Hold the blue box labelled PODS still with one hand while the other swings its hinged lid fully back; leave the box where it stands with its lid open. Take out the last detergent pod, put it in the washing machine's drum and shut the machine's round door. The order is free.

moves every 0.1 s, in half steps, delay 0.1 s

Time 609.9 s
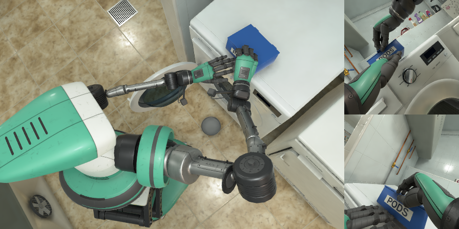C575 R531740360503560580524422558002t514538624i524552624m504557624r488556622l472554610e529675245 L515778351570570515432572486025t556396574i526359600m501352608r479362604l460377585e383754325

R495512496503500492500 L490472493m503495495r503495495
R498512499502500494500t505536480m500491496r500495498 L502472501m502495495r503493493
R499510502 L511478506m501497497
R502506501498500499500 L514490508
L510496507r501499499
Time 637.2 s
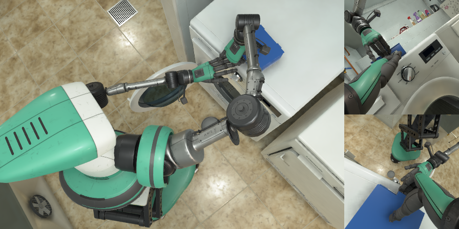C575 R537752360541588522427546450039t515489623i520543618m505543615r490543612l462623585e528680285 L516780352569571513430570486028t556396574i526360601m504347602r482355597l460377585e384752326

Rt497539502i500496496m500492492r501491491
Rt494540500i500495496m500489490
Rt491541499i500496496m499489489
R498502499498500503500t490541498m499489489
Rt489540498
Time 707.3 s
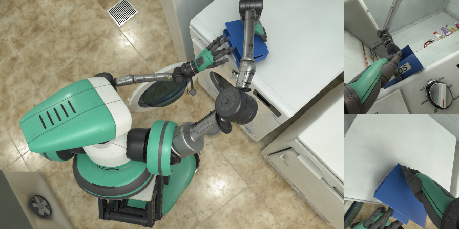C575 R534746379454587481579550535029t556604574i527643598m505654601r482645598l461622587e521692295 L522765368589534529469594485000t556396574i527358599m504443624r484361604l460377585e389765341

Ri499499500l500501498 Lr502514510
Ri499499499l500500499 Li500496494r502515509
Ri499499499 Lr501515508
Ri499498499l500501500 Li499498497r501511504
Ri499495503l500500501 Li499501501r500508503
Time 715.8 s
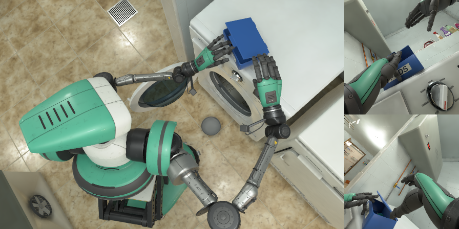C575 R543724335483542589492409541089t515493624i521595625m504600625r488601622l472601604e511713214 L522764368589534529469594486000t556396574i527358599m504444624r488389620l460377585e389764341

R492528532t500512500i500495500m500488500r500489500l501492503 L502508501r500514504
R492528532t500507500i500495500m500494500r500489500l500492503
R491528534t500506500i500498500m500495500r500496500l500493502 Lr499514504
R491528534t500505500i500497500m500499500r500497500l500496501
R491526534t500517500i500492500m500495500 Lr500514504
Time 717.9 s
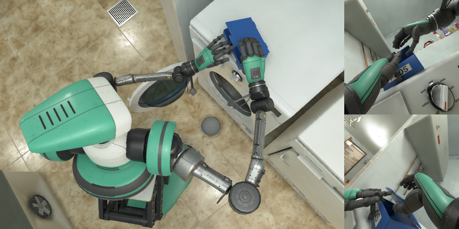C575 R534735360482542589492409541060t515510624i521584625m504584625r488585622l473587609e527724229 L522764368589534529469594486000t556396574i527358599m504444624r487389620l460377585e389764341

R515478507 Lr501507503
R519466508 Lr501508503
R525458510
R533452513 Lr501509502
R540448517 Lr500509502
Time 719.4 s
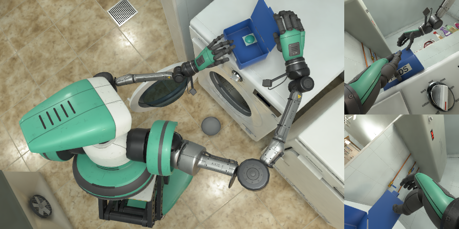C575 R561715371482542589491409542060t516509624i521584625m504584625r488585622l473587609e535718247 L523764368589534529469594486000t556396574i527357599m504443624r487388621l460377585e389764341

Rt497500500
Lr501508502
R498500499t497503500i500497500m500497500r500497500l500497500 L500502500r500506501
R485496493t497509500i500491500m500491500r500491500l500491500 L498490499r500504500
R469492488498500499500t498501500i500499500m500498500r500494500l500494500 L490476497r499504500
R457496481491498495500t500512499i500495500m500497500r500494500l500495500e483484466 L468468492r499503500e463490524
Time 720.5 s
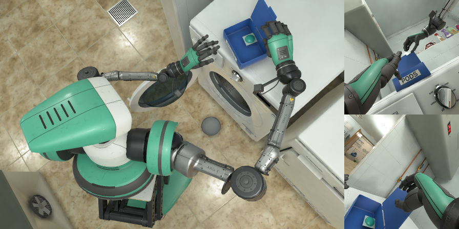C575 R551719365482561577483421559035t515523624i521573625m504574625r488574622l473576609e529710240 L505757365589534529469594485000t556396574i526358599m504440626r487390621l460377585e373763348

R484536482464492487500 L416490484
R484536482464492487500 L430490485e431494503
R485538483464492487500i500501500 L448494489i500497496e449492503
R482538483464492487500 L462496493e463494501
R482538483466492488500 L481500498
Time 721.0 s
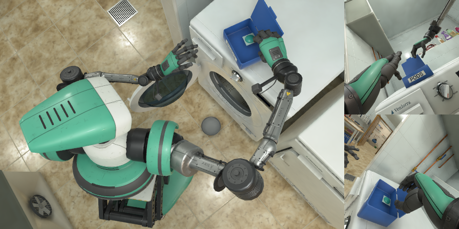C575 R547730359487584553470446578036t515522624i521572625m504572625r488573622l473575609e524695243 L487755361589534529469594485000t555396574i527356597m504440626r487389621l460377585e353763350

R484538485469494488500
R489548488475496490500 L500498500
R491556493482496493500
R497556495
R500550497
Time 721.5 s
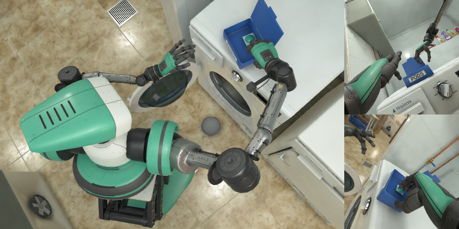C575 R544743356492594532463467587036t515521624i521572625m504572625r488573622l473575609e520687250 L485755361589534529469594485000t555396574i527355596m504440626r487389621l460377585e350763350

R498542499500500500500
R498534499
R500520500
hold
hold
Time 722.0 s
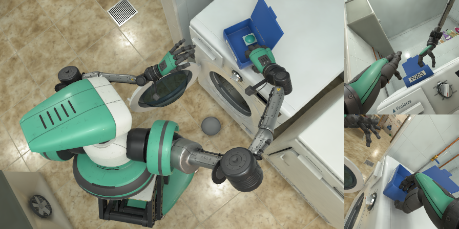C575 R544752356492594532463467587036t515521624i521572625m504572625r488573622l473575609e523690250 L485755361589534529469594485000t555396574i527355596m504440626r487389621l460377585e350763350

hold
hold
R498498499
hold
R498498499
R498498499
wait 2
Rt500502500i500498500m500497500r500496500l500498500
Rt500504500i500496500m500495500r500494500l500496500 Li500499499
Rr500494500l500496500
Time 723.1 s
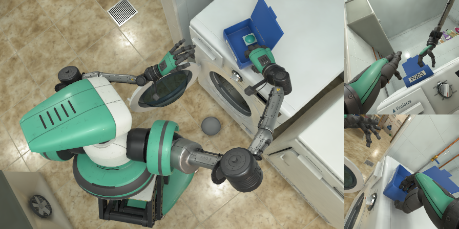C575 R544752356492594532463467587035t515522624i521572625m504572625r488573622l473575609e522690250 L485755361589534529469594485000t555396574i527355595m504440626r487389621l460377585e350763350

Rt500503500i500496500m500495500r500494500l500496500
Rt500503500i500496500m500495500r500494500l500495500
Ri500496500m500495500r500494500l500495500 Li500501500
Rt500503500i500496500m500495500r500494500l500495500
Rt500503500i500496500m500495500r500494500l500495500 Li500502502
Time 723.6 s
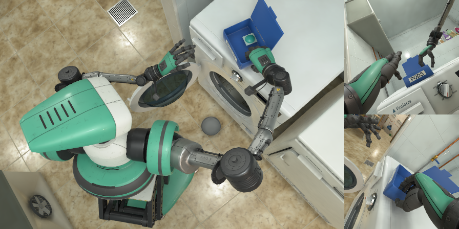C575 R544752356492594532463467587023t515527624i521565625m504564625r488563622l472568609e522690250 L485755361589534529469594485000t555396574i527355595m504440626r487389621l460377585e350763350

Rt500503500i500496500m500495500r500494499l500494500
Rt500503500i500496500m500495500r500494499l500494500
Rt500504500i500496500m500495500r500499500l500494500
Rt499504500i500496500m500495500l500494500
Rt499504500i500496500m500495500r500501500l500494500
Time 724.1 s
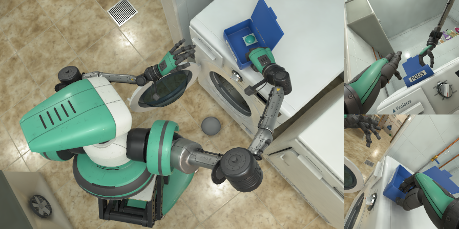C575 R544752356492594532463467587012t516531624i521559625m504556625r488555622l472559610e522690250 L485755361589534529469594485000t556396574i527356597m504440626r487389621l460377585e350763350

Rt500504500i500495500m500496500
Rt500504500i500495500l501500499
Rt500504500i500495500
Rt500502499i500499499l501499500
Rt501506498i500498498m500497498r500499500l500501500
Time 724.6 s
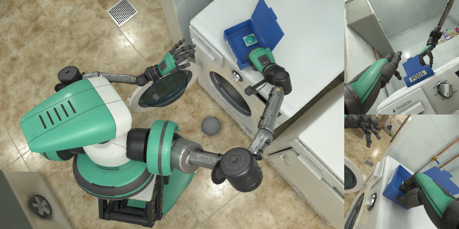C575 R544751356492594532463467587002t515536624i521553626m504552626r488556622l473555609e522690250 L485755361589534529469594485000t556396574i527357597m504440626r487389621l460377585e350763350

Rt501509497i500497498m500496498l500499500
hold
Rm501496498r500499499
Rm501495498
hold
R506498499
R521500499500496500500
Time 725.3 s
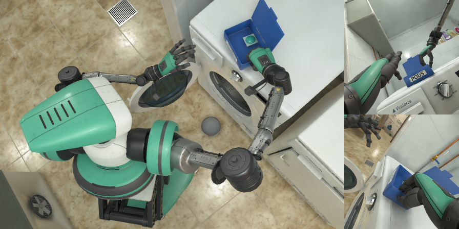C575 R544752356492594532463468587000t515537624i521552625m504551626r488554621l473555609e522690250 L485755361589534529469594485000t556396574i527357597m504440626r487389621l460377585e350763350

R538500497500492500500
R552500498500488500500
R560500499500486500500
R561500497500486500500
R561498497500486500500
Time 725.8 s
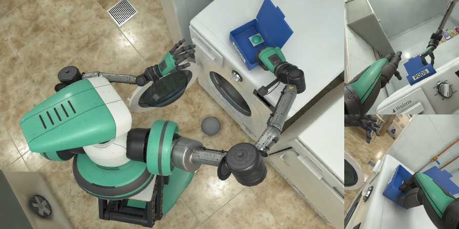C575 R554752355490594531456468583000t515537624i521552625m504551626r488555621l473555609e527695255 L485755361589534529469594485000t556396574i527357597m504440626r487389621l460377585e350763350

R560498499500486500500
R561500500500486500500
R561500500500488500500
R560498499500488500500
R552498498500490500500
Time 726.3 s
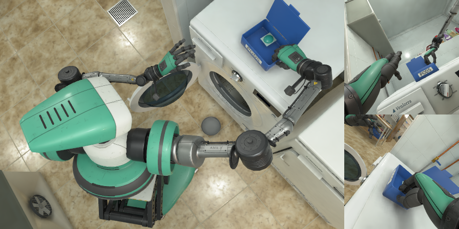C575 R570752355486594530445467577000t515537624i521552625m504551626r488555621l473555609e534706266 L485755361589534529469594485000t556396574i527357597m504440626r487389621l460377585e350763350

R542498498500492500500
R524498499
R507498501500498500500r500501500l501499500
R500498500
hold
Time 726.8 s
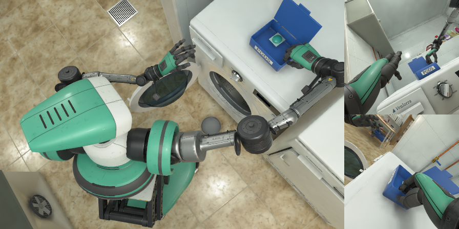C575 R578751354484594529441467574000t515537624i521552625m504551626r488555621l473555609e536712277 L485755361589534529469594485000t556396574i527357597m504440626r487389621l460377585e350763350

Rt500506498i500498499m500496498
Rt500502500i500499500m500499500
Rt500499500i500501500m500501500l500501500
Rt500499500i500502500m500502500r500501500l500502500
Rt500498500i500502500m500502500r500502500
Rt500498500i500503500m500503500r500503500l500503500
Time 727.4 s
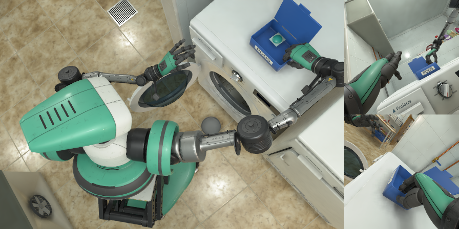C575 R578752354484594529441467573003t515535624i521553625m504553626r488556621l473556609e536712277 L485755361589534529469594485000t556396574i527357597m504440626r487389621l460377585e350763350

Rt500494500i500507500m500508500r500507500l500509500
Rt500489500i500513500m500512499r500510500l499514500
Rt500484500i500517501m500516499r500515501l498517500
Rt500482500i500519501m500517500r500518501l499515500
Rt500485500i500516500m500516500r500513501l500515500
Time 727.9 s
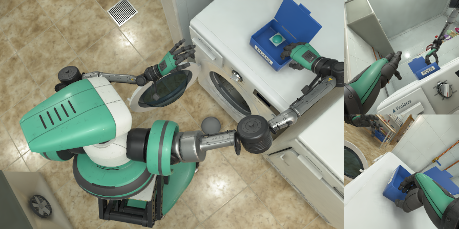C575 R578752354484594529441467574032t515522624i521569625m504568625r488570621l472572610e536712277 L485755361589534529469594485000t556396574i527357597m504440626r487389621l460377585e350763350

Rt500492500m500512500r500510500
hold
hold
hold
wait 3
R500494500
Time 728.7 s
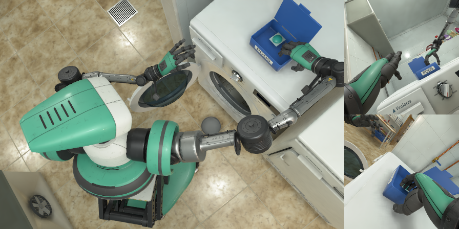C575 R578752354484594529441467574057t515511624i521582625m504583625r488583622l472584610e536712277 L485755361589534529469594485000t556396574i527357597m504440626r487389621l460377585e350763350

R500480500
R499464502
R497452507502500497500
R493450515507502491500
R490462528514502483500
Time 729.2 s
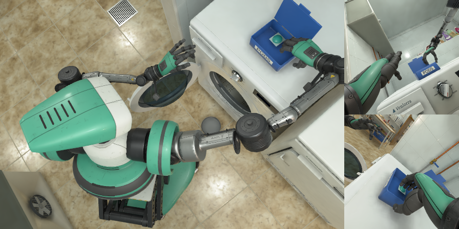C575 R578744355485594530440467573057t515511624i521582625m504583625r488583622l472584610e536710278 L485755361589534529469594485000t556396574i527357597m504440626r487389621l460377585e350763350

R486480537519502477500
R484490546521502471500
R483492547524502470500
R483490547524502470500
R481492546522502472500
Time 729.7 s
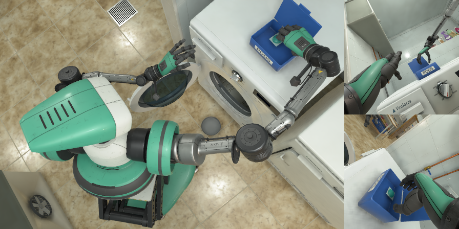C575 R575739367507588546435469569057t515511624i521582625m504583625r488583622l472584610e535706270 L485755361589534529469594485000t556396574i527357597m504440626r487389621l460377585e350763350

R483492543520502475500
R486492537517502478500
R490494528515502484500
R493496518512502489500
R497498507
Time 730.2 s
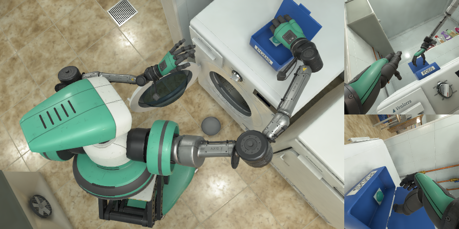C575 R572737377525577559430472566057t515511624i521582625m504583625r488583622l472584610e534706265 L485755361589534529469594485000t556396574i527357597m504440626r487389621l460377585e350763350

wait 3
Rt500497500i500504501m500501500r500498500
Rt500490501i501512502m500508501r500483494l501493500
Rt500482500i502519500m501516501r501465477l504469492
Rt500481498i502518498m502520500r502461454l507456471
Rt500487498m502516499r502476453l506464456
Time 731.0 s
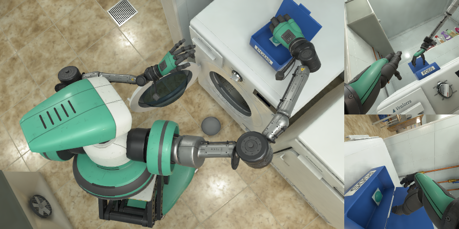C575 R572737377526576560430472566077t515501625i522595627m504591626r488564614l474573609e535706264 L485755361589534529469594485000t556396574i527357597m504440626r487389621l460377585e350763350

Rl502486461
Rl500499478
Rl500501494
R500500500t500503501i500494501m500497500r500500499l500501497
R500508503497502500500t500508501i500489501m500491500r500500499
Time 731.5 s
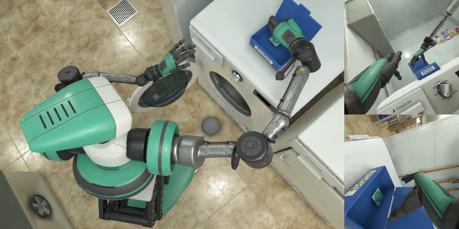C575 R572737377526576560430472566096t515488623i524605624m506606625r490540567l479539561e535706264 L485755361589534529469594485000t556396574i527357597m504440626r487389621l460377585e350763350

R498518506496506502500t500513501i500486501m500488500
R497524507496508502500t500513500i500489500m500488500
R498524506496508502500t500511500i500489500m500488500
R499524507494508501500t500511500i500496500m500488500
R499524507496508502500i500496500m500495500
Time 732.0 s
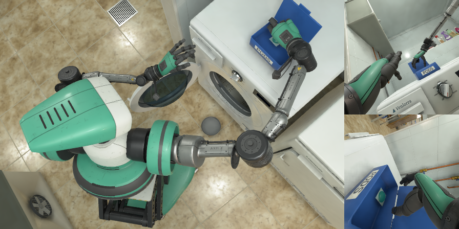C575 R572741379527578556434473570071t515504624i523588626m506591625r490540566l478539560e534706265 L485755361589534529469594485000t556396574i527357597m504440626r487389621l460377585e350763350

R498526506496508502500i500497500m500495500
R498526506496506502500t500503500m500499500r500500499l501500499
R499522504497504500500t500501500m500498500r500501500l501500500
R500520503499504502500t500503500m500498500r500500499
R500522503t500499500m500499500r500500501
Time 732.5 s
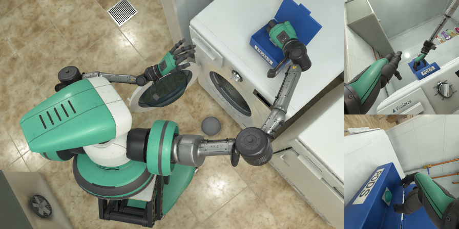C575 R572748380530581551438475575056t515512624i523583626m506583625r490540566l479539559e534706267 L485755361589534529469594485000t556396574i527357597m504440626r487389621l460377585e350763350

R500522503t500499500
R502520501
R500518500
R500518500
R500518500
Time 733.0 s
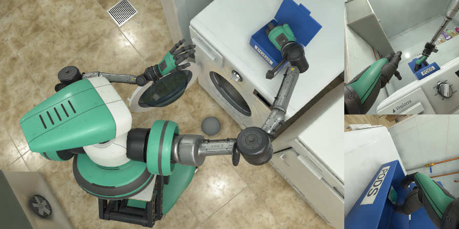C575 R572754381530581551439475576056t515512624i523583626m506582625r490540567l479539560e535708267 L485755361589534529469594485000t556396574i527357597m504440626r487389621l460377585e350763350

R502518501
R502516501
R500510500
hold
hold
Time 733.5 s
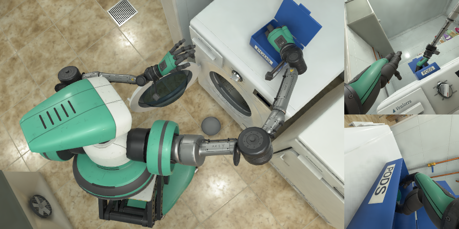C575 R572757381530581551439475575056t514512624i523583626m506582625r490540567l479539560e536710268 L485755361589534529469594485000t556396574i527357597m504440626r487389621l460377585e350763350

R502504501497502500500t502500500m500499500
R502504501493506497500t502506500i500494500m500494500
R502502504489508494500t502511500i500489500m500488500
R500502503491506495500t502512500i500488500m500488500
R499500502t501511500i500487500m500488500
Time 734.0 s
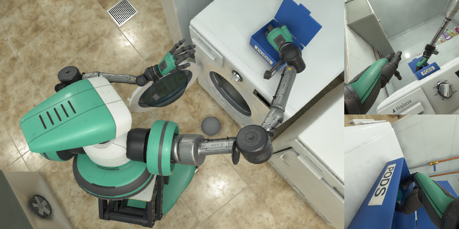C575 R572758381533582546442480579045t514517624i523577626m506576625r490540567l479539560e535706269 L485755361589534529469594485000t556396574i527357597m504440626r487389621l460377585e350763350

Rt500497500i500497500m500500499
Rt501503499i500499499m500498499r500500499l500500499
Rt501506499i500499499r500500497l500500497
Rt501508499i500498499m500497499
R500498500r500500497
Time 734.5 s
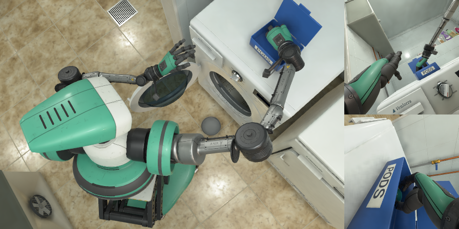C575 R572758382535583544442482580036t515520624i524571625m506571625r490540565l479539559e534705270 L485755361589534529469594485000t556396574i527357597m504440626r487389621l460377585e350763350

Ri500497499m500496499r500500497l500500498
Rr500500497l500500498
Rl500501498
hold
Rr500501498l500501498
hold
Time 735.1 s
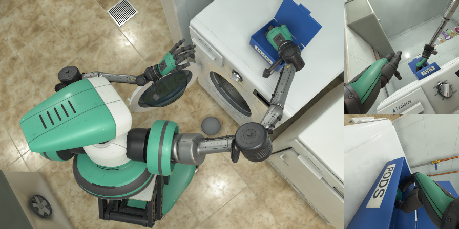C575 R572758382534583544442482580034t515521624i524570625m506570625r490540561l478540555e534705270 L485755361589534529469594485000t556396574i527357597m504440626r487389621l460377585e350763350

hold
R500496500
R497484498
R494468495
R489448491
R486438489
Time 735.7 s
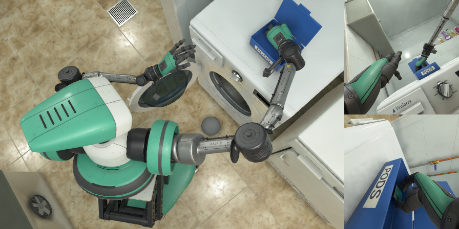C575 R572755381534583544442482580034t515521624i524570625m506570625r490541559l478541553e533703270 L485755361589534529469594485000t556396574i527357597m504440626r487389621l460377585e350763350

R481426485
R480422484
R481432485
R486452489
R492474494
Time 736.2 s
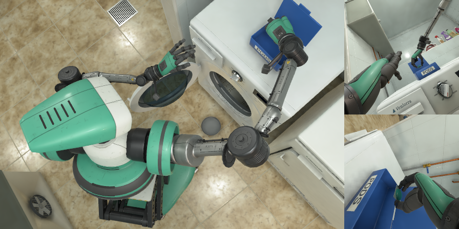C575 R567737378535583544442482579034t515521624i524570625m506570625r490541559l478541553e528694266 L485755361589534529469594485000t556396574i527357597m504440626r487389621l460377585e350763350

hold
hold
hold
Lm499448502r495472482
Lt500499499m501411480
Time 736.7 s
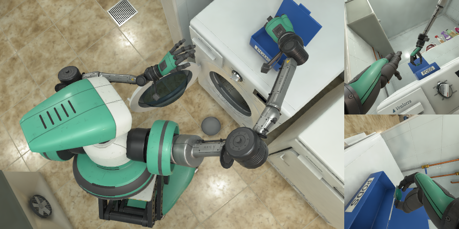C575 R566734377534583544442482579033t515521624i524570625m506570625r490541559l478541553e527692265 L485755361589534529469594485000t556396574i527357597m504438626r487388620l460377585e350763350

Lt500499500m501421477r496478485
Lt500499499r499490491
Lt500500501r500494494
Lm500494494r500495495
hold
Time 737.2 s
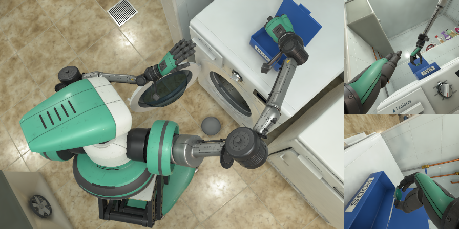C575 R566734377534583544442482579033t515521624i524570625m506570625r490541559l478541553e527692265 L485755361589534529469594485027t556396574i527357597m504351606r483357599l460377585e350763350

Lt498500501
Lt501500500
R495500493500496500500 L492504501500502503500t501500500
R482500483500490503500 L475512506501504506500
R468498469502484504500 L456524511501508511500t499500500
R455496457501476506500 L436534516502514517500t501500500e429486492
